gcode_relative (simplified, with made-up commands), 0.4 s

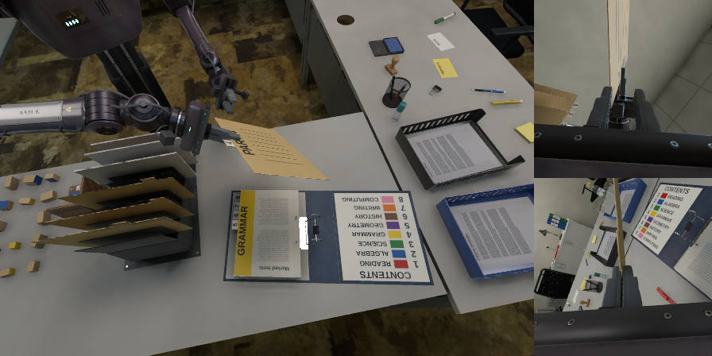R 609 165 1105, 54 73 -41, 27 -62 -74, 1. L 433 233 1024, 92 -20 33, -17 55 82, 26. Base. Camera 982 62 1616, -41 20 -89, 52 85 -5

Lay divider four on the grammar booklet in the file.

T1 G91 G1 X-11.6 Y33.2 Z-24.8 A4.9 B3.8 C-4.0 S0.1
T2 G91 G1 X-0.1 Y0.8 Z-0.1
